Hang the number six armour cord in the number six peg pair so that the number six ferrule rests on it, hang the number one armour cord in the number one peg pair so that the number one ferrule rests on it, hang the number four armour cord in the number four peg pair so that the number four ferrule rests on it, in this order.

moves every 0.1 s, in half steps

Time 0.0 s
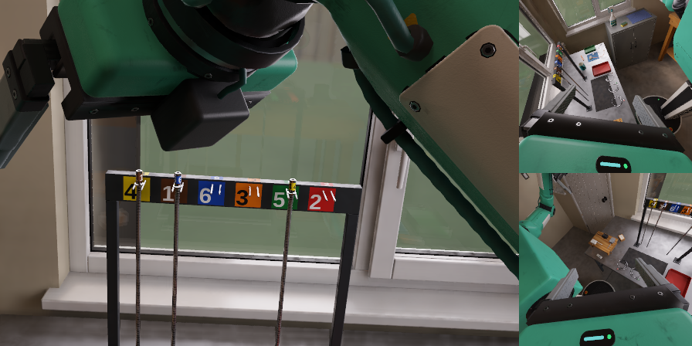C519 R478531338446563556573503568110e570561283 L378541415582557495469536412110e282581388

R499498496 L499498496
R500498498
R502498502498502502500
R507496509497504507500 L498498498
R515492518494506511500
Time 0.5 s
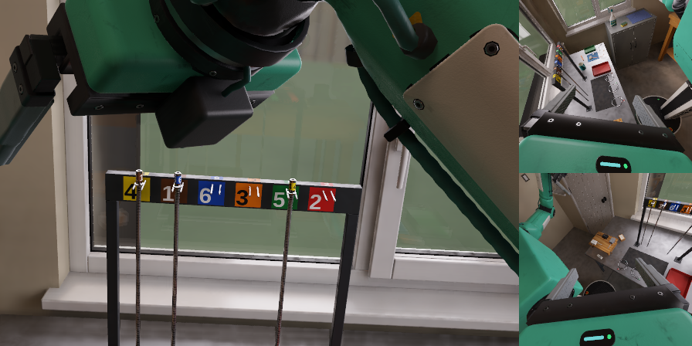C519 R479531338445563556574505567110e571562284 L378541414582557495469536412110e282581388

R520492529492508513500e504518528
R525492537488512518500e501522534
R529492546485514520500e502524540
R533496558481516523500e500528544
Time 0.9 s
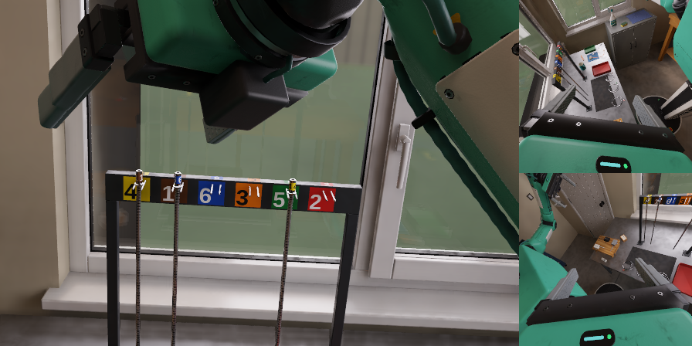C519 R484529347441560554577521560110e571566291 L378541415582557495469536412110e282581388

R534502568477518523500e498530557
R533508576473518522500e497530565
R527516587471520522500e494528570
R522526598467522521500e489526578
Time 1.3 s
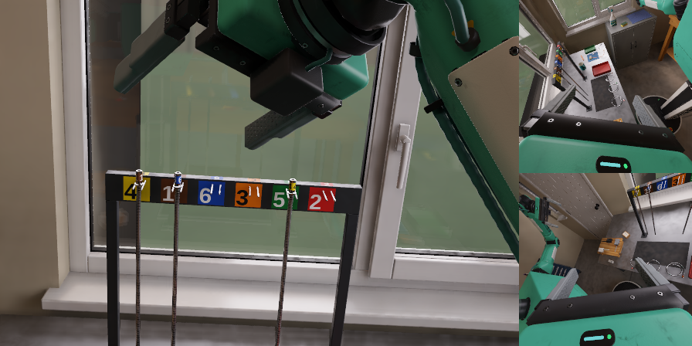C519 R491531364438560550578545543110e570572304 L378541415582557495469536412110e282581388

R513534605462522518500e485520589
R504544611459524512500e481510592
R495548620463522507500
R490540645476516503500
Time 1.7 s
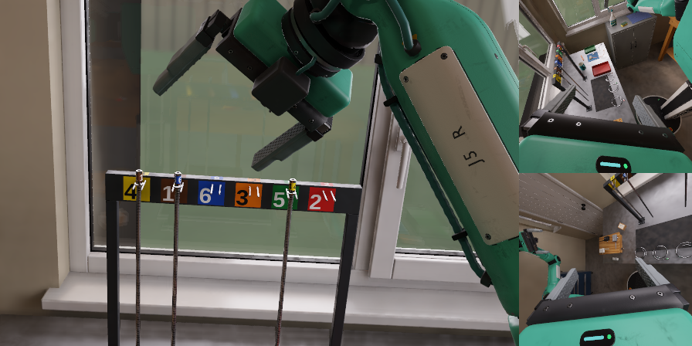C519 R493539384439566543578560518110e566575323 L378541415582557495469536412110e282581388

R484536668488508498500e455498620
R475542677491504491500e447484621
R464550673492504483500e438478618
R454558660493504477500e433468611
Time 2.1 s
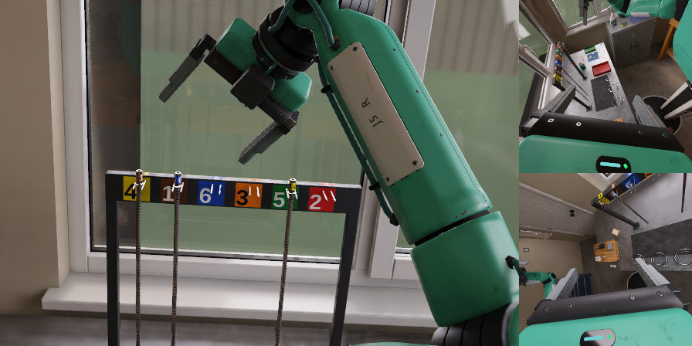C519 R487549424444574537581558506110e555573348 L378541415582557495469536412110e282581388

R452560644496504470500e430460601
R454560630497504464500e426458591
R461554611499504462500e425458582
R469548595499504462500e429456571
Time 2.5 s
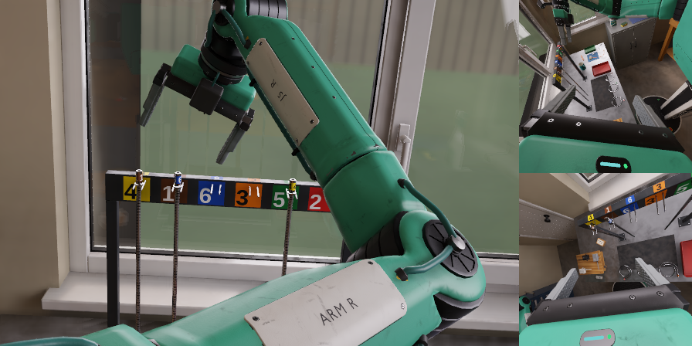C519 R478562453464587534593537503110e540564367 L378540415582557495469536412110e281581388

R477540582501504462500e432456558 L501500496
R486528569503504463500e438456547
R494518553503504467500
R500512540504504473500
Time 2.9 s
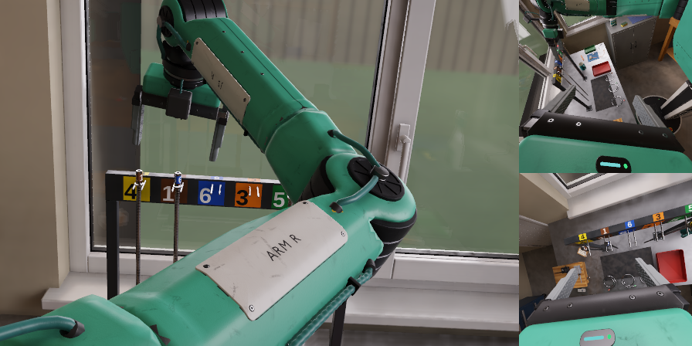C519 R474569467486593534599515500110e527555377 L377541415582557495470536412110e281581387

R500504530503502479500
R503502518502502486500
R503498508503502492500
R502498502501500496500
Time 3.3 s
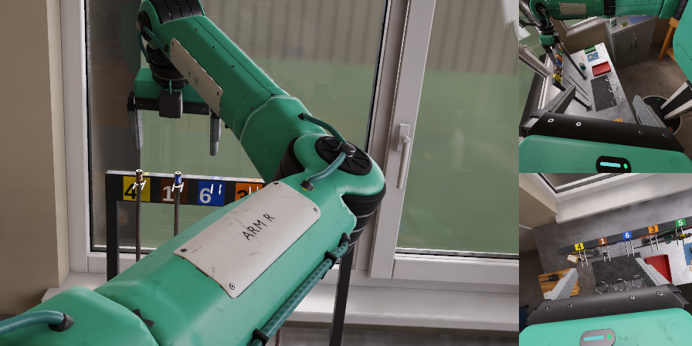C519 R473570474500593536600501498110e522553380 L377541415582557495470536412110e281581387

R502498498
hold
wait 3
R503496493
hold
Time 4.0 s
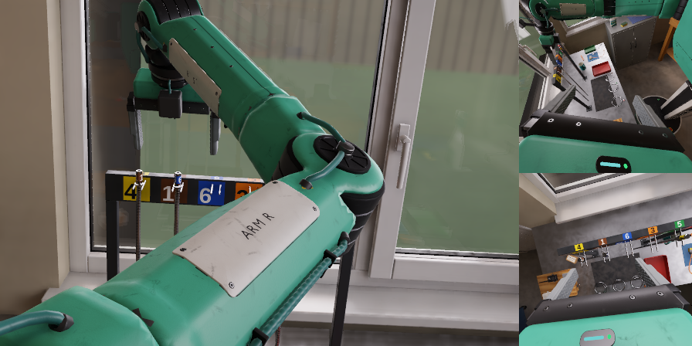C519 R473570474501593536600500499110e522552380 L377541415582557495469536412110e281581387

R503496493
hold
hold
hold
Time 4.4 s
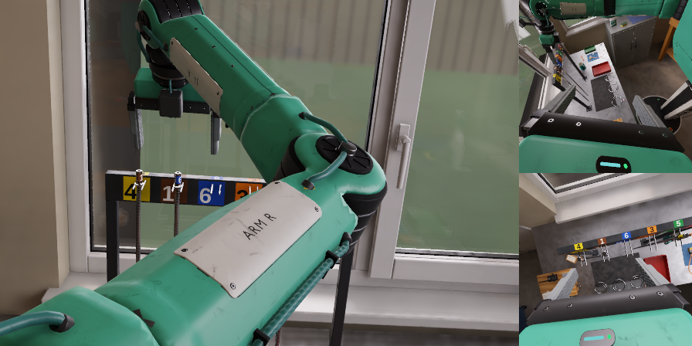C519 R474570473501593536600500499110e522552380 L377541415582557495469536412110e281581387

R500508502500500500460
R501520506500500500460
R502536514502500500460
R501546520502500500466
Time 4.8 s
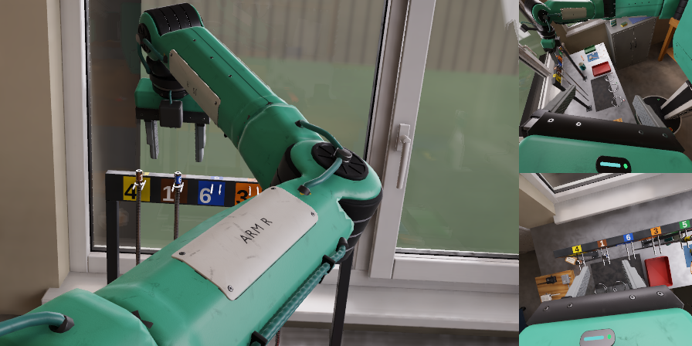C519 R474576476501593537600500499051e521554381 L377541415582557495469536412110e281581387

R501548520
R500544516
R502538512
R501526508
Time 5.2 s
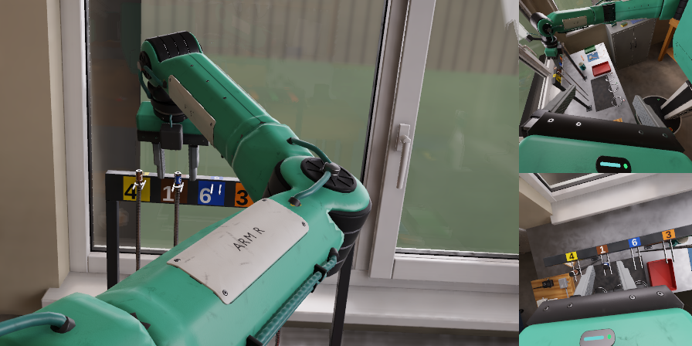C519 R473585480501593536600500499042e519559382 L377541415582557495469536412110e281581387

R503518504
R502512502
hold
hold
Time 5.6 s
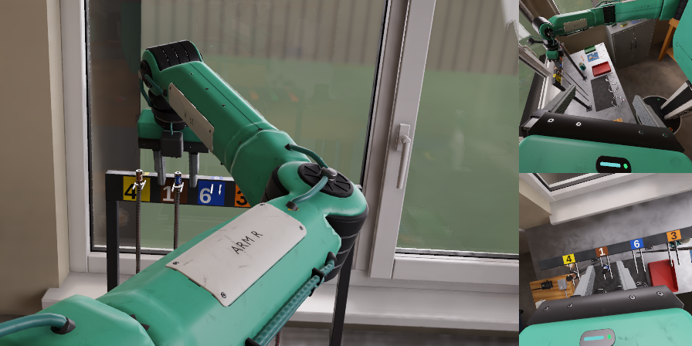C519 R473587481501593537600500499042e519560382 L377541415582557495469536412110e281581387

R501498496500500500460
R501498496500500500460
R501498496500500500470
hold
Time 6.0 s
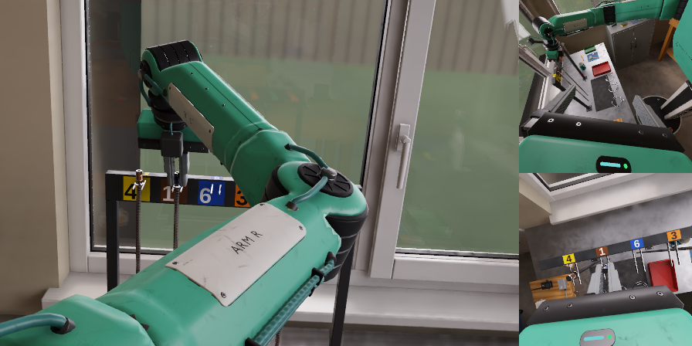C519 R473587481501593536600500499010e519560382 L377541415582557495469536412110e281581387

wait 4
R501490496
R501484494
R501480482
R503480467
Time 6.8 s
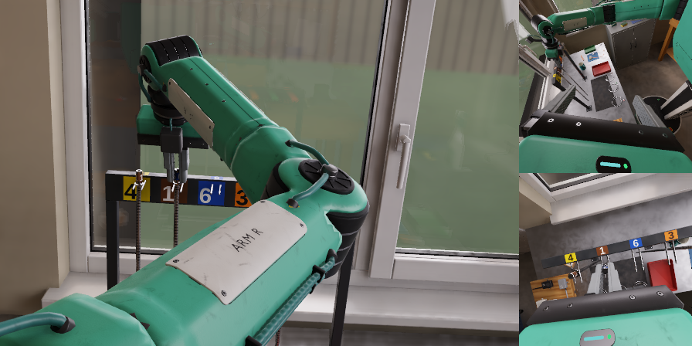C519 R473585480501593536600500499010e519559382 L377541415582557495469536412110e281581387

R505482449500502502500
R512486440500504502500
R533492447500506500500
R555494464500506500500
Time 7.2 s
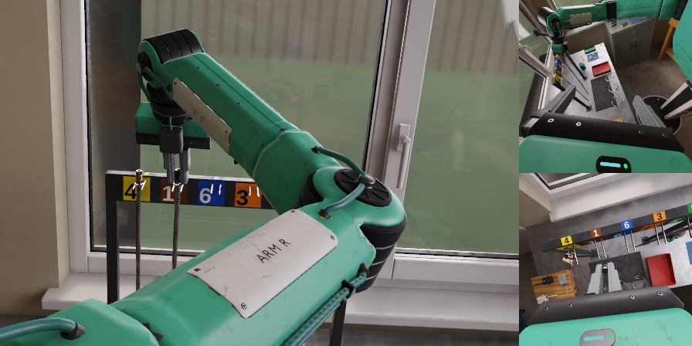C519 R476582470502593537600500496010e528560377 L377541414582557495469536412110e281581387

R566496482498508500500
R562498495498506500500
R546500508500504500500
R529500516502504500500
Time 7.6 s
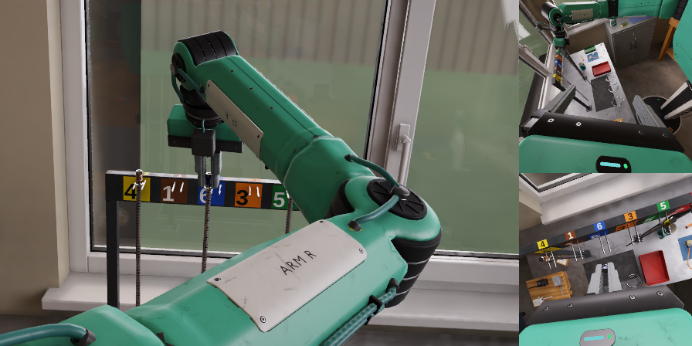C519 R488582469503593536600500492010e534560373 L378541415582557495469536412110e281581387

R514500516
R504498512
R501498504
hold
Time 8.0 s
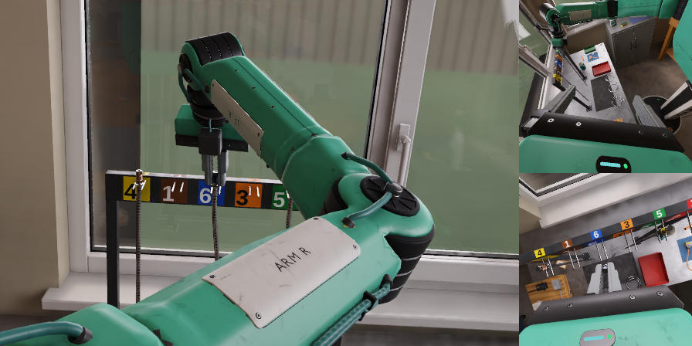C519 R490583472503593537600500491010e532560374 L377541415582557495469536412110e281581387

R501498496500500500500
hold
hold
hold
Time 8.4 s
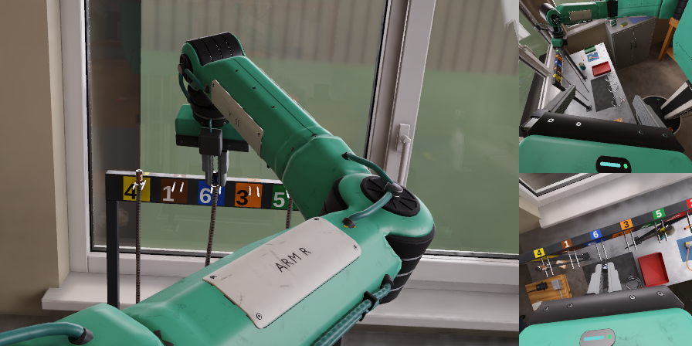C519 R490583472503593537600500491010e532560374 L378541415582557495469536412110e281581387

hold
hold
hold
hold
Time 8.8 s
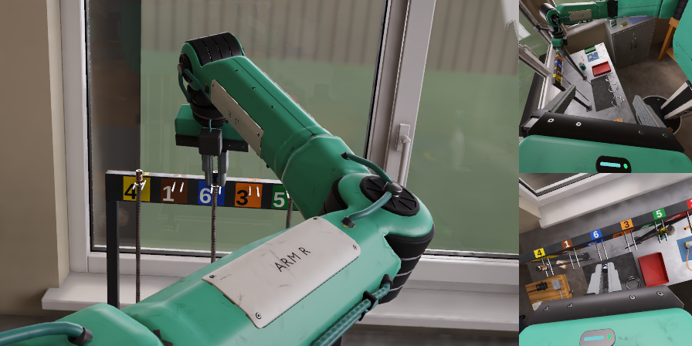C519 R490583472503593537600500491010e532560374 L378541415582557495469536412110e281581387

hold
hold
hold
hold
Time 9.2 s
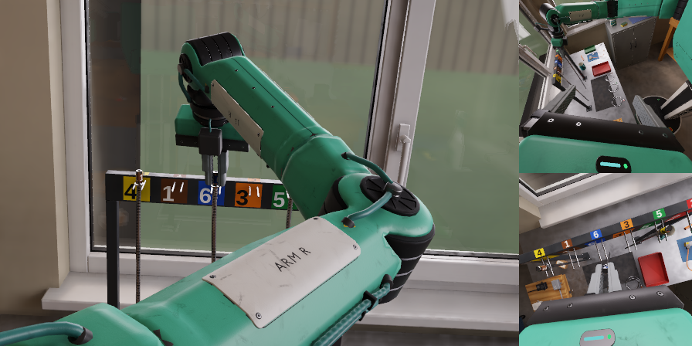C519 R490583472503593537600500491010e532560374 L378541415582557495469536412110e281581387

hold
hold
hold
hold
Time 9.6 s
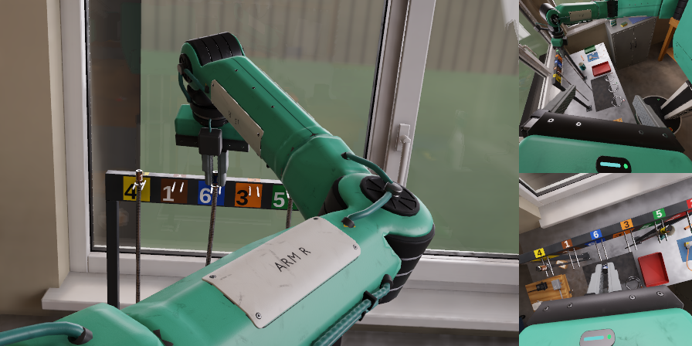C519 R490583472503593537600500491010e532560374 L378541415582557495469536412110e281581387

hold
hold
hold
R501498504
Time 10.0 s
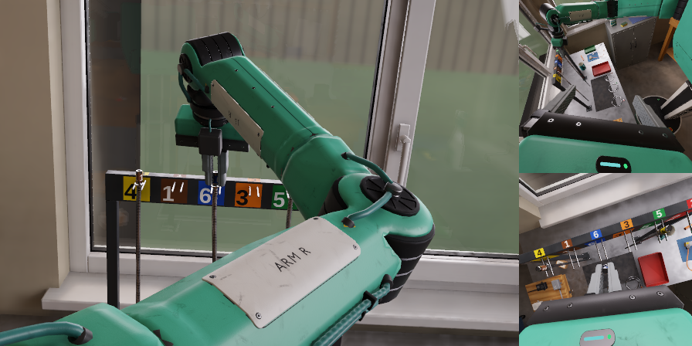C519 R490583472503593537600500491010e532560374 L378541415582557495469536412110e281581387

R499500510
R499502518
R499502524
R500502528
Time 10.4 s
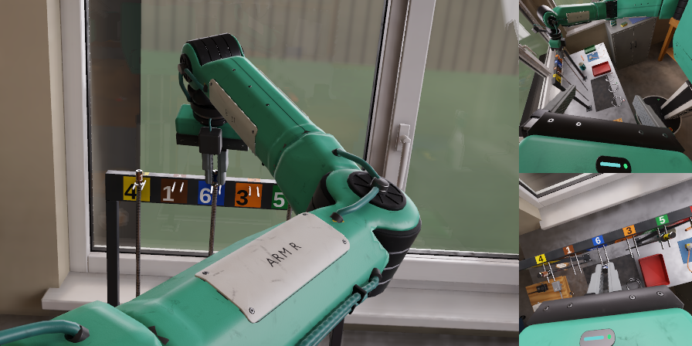C519 R490583476503593536600500491010e529559376 L378541415582557495469536412110e281581387

R500504526
R501510520
R502514512
R503512504
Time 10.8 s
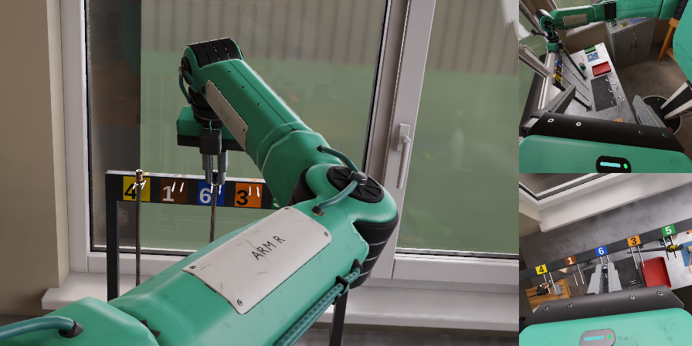C519 R489586481503593536600500491010e525560379 L377541415582557495469536412110e281581387

R502508498
hold
hold
hold
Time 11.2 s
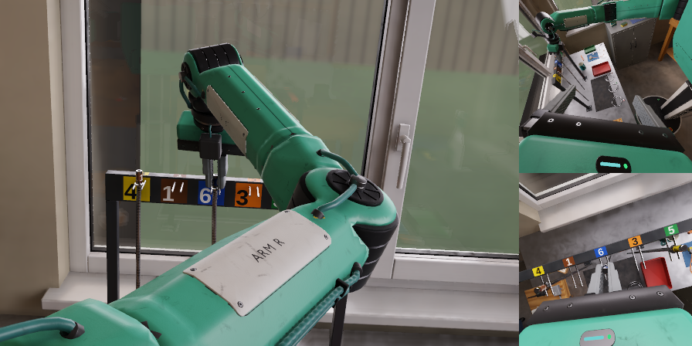C519 R489587482503593537600500491010e525560379 L378541415582557495469536412110e281581387

hold
R501498496500500500532
hold
hold
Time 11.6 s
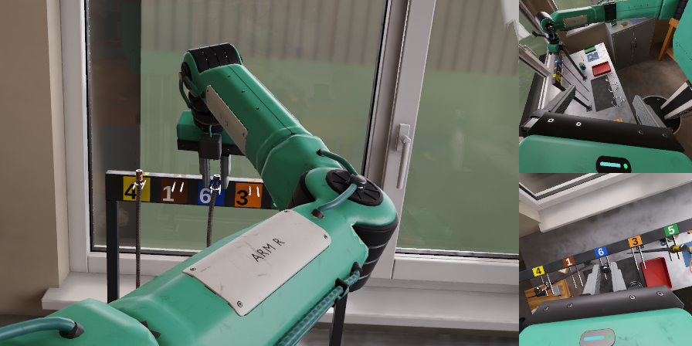C519 R489587482503593537600500491020e525560379 L377541415582557495469536412110e281581387

hold
hold
R502498498
hold
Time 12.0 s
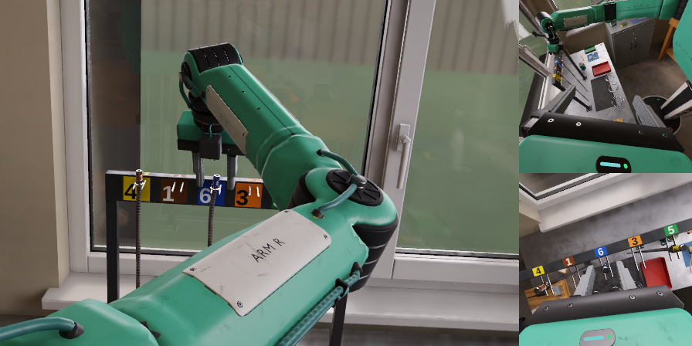C519 R490587482503593536600500491042e525560379 L378541415582557495469536412110e281581387

hold
hold
hold
R501486492
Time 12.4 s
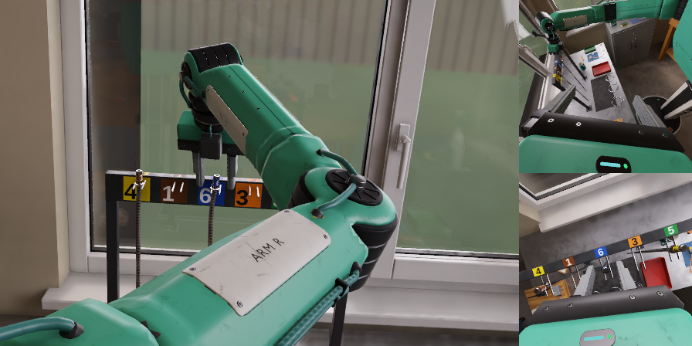C519 R490587482503593536600500491042e525560379 L378541415582557495469536412110e281581387

R498470484
R488446475500496500500
R472434472500492500500
R438444475500490500500
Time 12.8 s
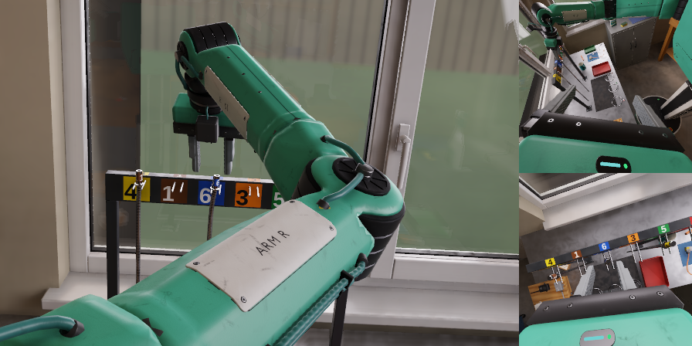C519 R487578478503593537600500493042e526556378 L378541415582557495469536412110e281581387

R404466481500486500500
R393488489500486500500
R398496494500486500500
R417506500498488500500
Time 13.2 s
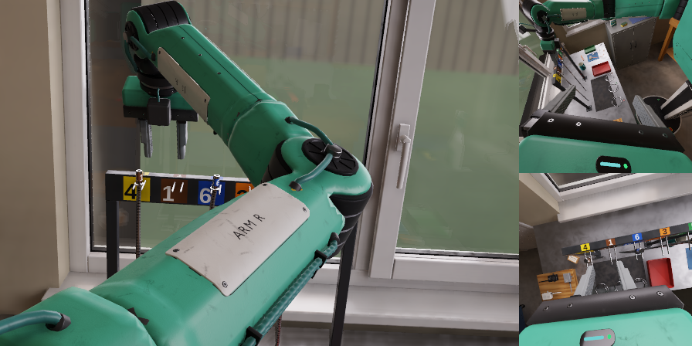C519 R469574475500593537600500502042e518554383 L377541415582557495469536412110e281581387

R439512501500490500500
R466518501
R488516502500498502500
R500510500
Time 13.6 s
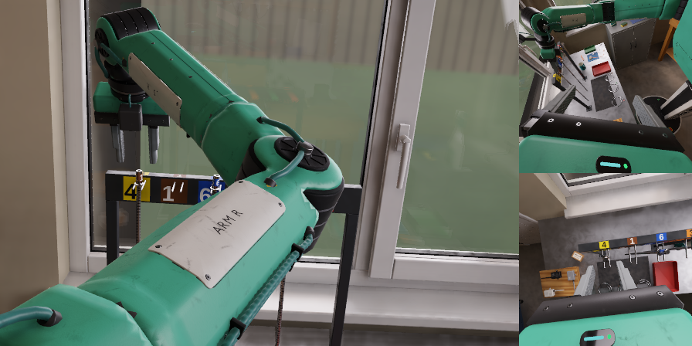C519 R457577476498593537600499507042e513555385 L377541415582557495469536412110e281581388

hold
hold
hold
R502506500
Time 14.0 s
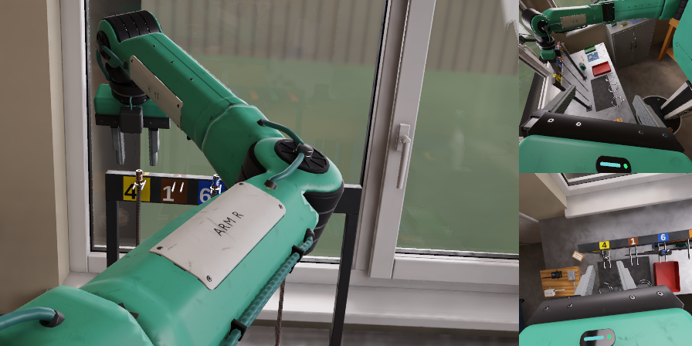C519 R457578477497593536600500508042e513555385 L377541415582557495470536412110e281581387

R503514504
R503524510
R504530512
R501530510
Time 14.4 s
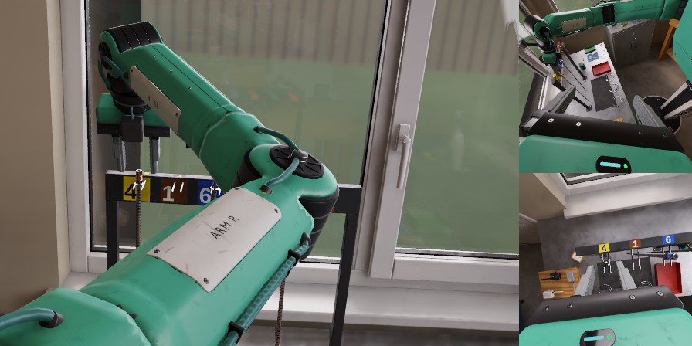C519 R457582479497593536600500508042e512558386 L377541415582557495470536412110e281581387

R501522506
R502514502502502500500
R504510499
hold
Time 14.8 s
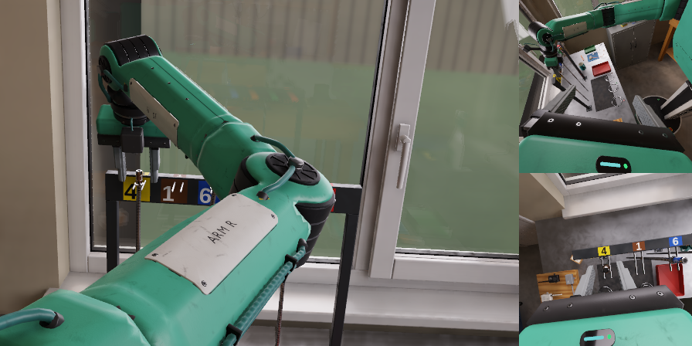C519 R457586480497593537600500507042e511560386 L377541415582557495469536412110e281581387

hold
R502498498500500500460
R501498496500500500460
R501496496500500500460
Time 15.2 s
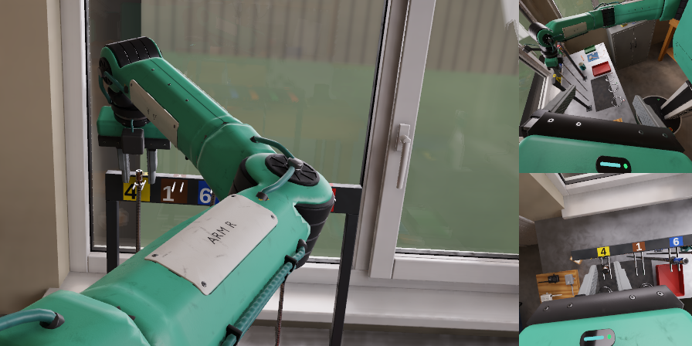C519 R457587481498593537600500507021e511560386 L377541415582557495469536412110e281581387

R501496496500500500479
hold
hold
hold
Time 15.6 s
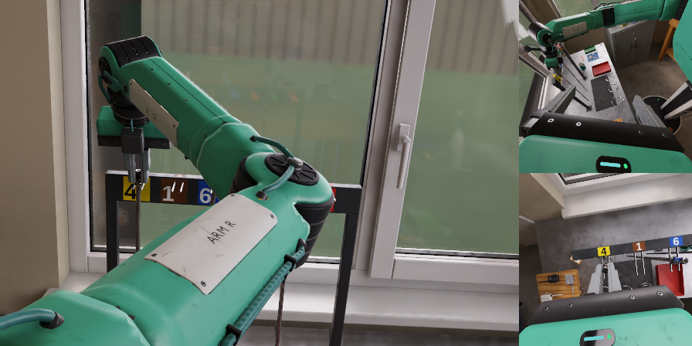C519 R457587481498593536600500507009e511560386 L377541415582557495469536412110e281581387

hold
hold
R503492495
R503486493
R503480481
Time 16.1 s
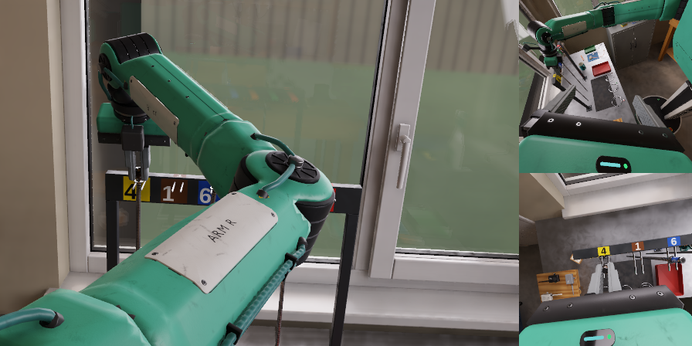C519 R457586480498593536600500507009e511559386 L377541415582557495469536412110e281581387

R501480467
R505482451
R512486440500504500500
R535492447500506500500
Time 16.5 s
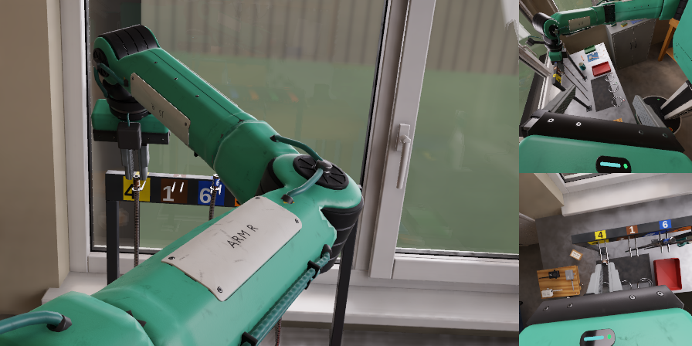C519 R459582470499593537600500505005e518559383 L377541415582556495469536412110e281581387

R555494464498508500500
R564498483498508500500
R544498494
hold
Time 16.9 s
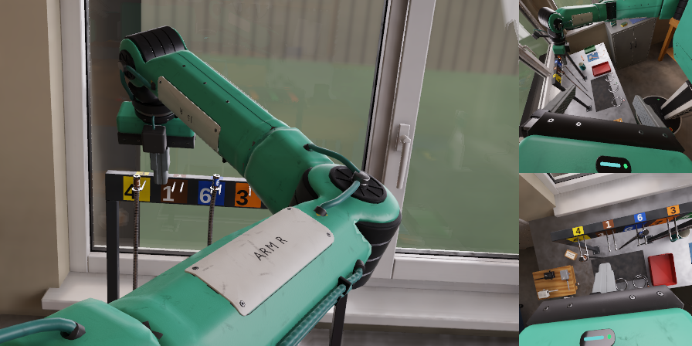C519 R469582467500593537600500501000e526559378 L378541415582557495469536412110e281581387

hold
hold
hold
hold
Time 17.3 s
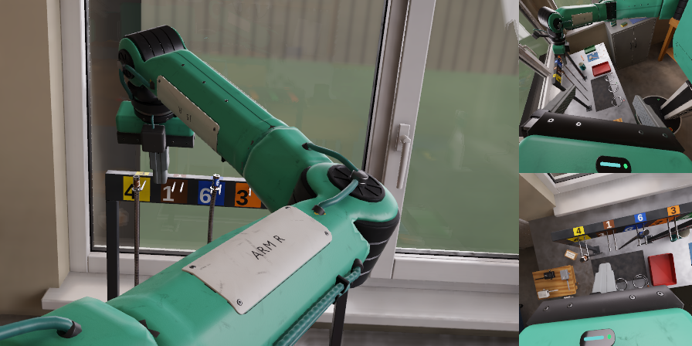C519 R468582467500593537600500501000e526559378 L377541415582557495470536412110e281581387

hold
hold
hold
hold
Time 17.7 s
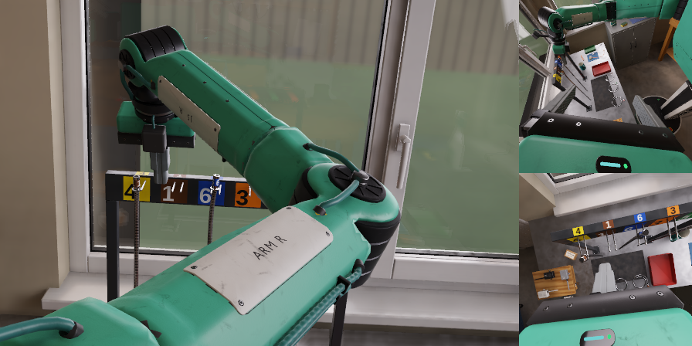C519 R469582467500593537600500501000e526559378 L378541415582557495469536412110e281581387

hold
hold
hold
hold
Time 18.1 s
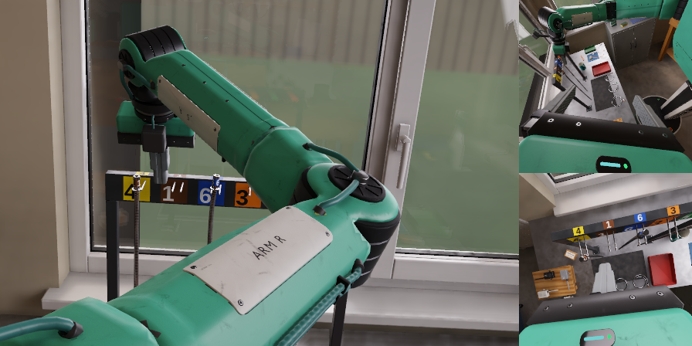C519 R468582467500593537600500501000e526559378 L377541415582557495469536412110e281581387

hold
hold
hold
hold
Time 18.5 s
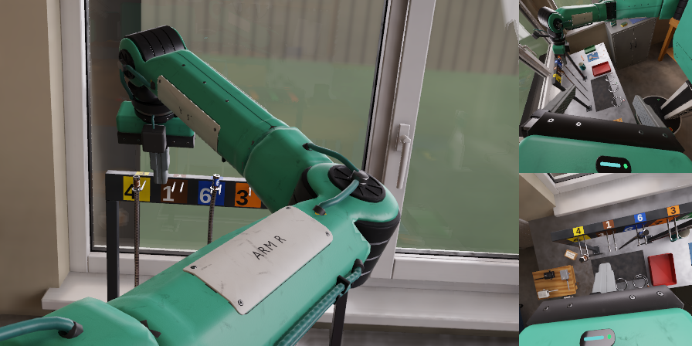C519 R468582467500593537600500501000e526559378 L377541415582557495469536412110e281581387

R494488499502498500540
R484480500504496501540
R464480505508494501530
R452486507508492501500
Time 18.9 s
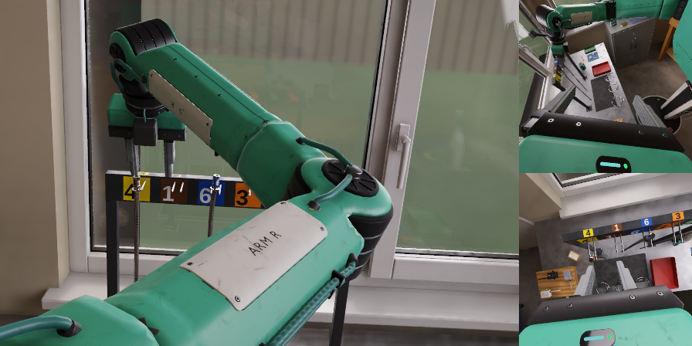C519 R463579469498592540600500504042e524558379 L378541415582557495469536412110e281581387

R456492506506492501500
R472496504504496499500
R488498500504498499500
hold
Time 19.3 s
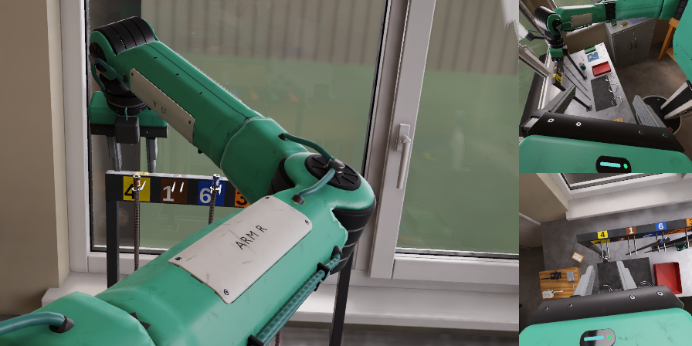C519 R458578470497590543600499507042e520558381 L377541415582557495469536412110e281581387

hold
hold
hold
R500506500
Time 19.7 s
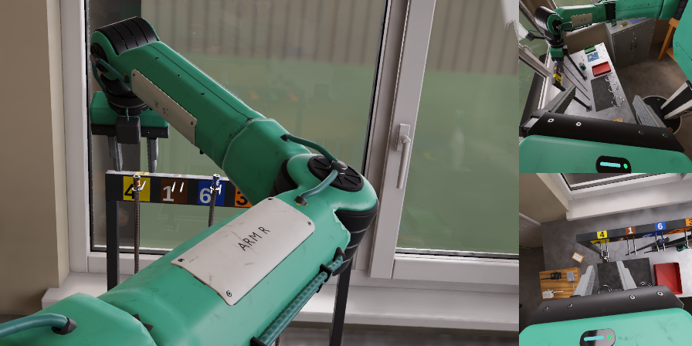C519 R458578470497590543600500507042e521558381 L378541415582557495469536412110e281581387

R499514504498500500500
R499524510
R502530514
R502530512
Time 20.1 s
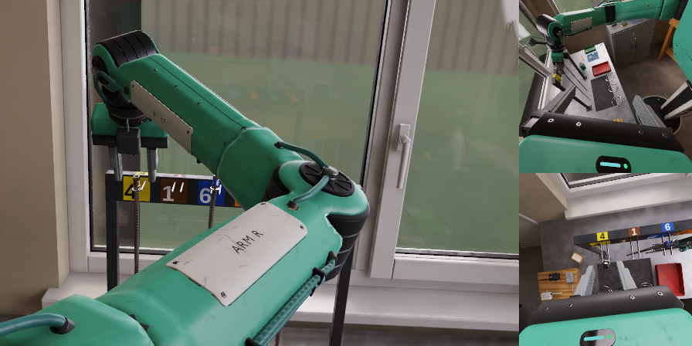C519 R457583472497591542600500508042e519560382 L377541415582557495470536412110e281581387

R501522508
R503514504
R502508500
R502504498
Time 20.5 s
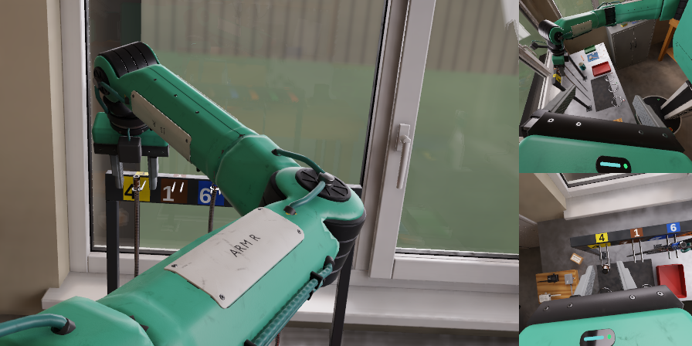C519 R457587474497591542600500507042e519562382 L377541415582557495469536412110e281581387

hold
hold
R501498496500500500460
R501498496500500500460
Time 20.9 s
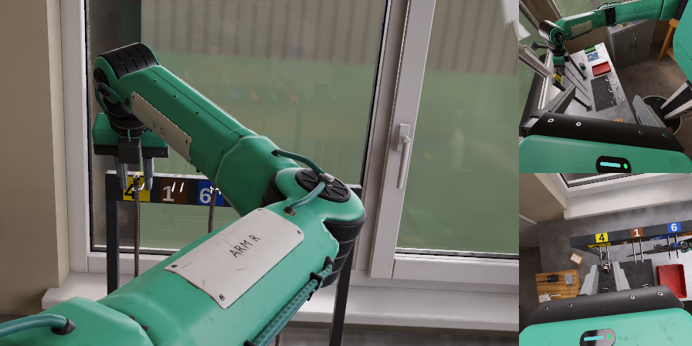C519 R457587474497591542600500507028e519562382 L377541415582557495469536412110e281581387

R501498496500500500472
hold
R502496498
hold
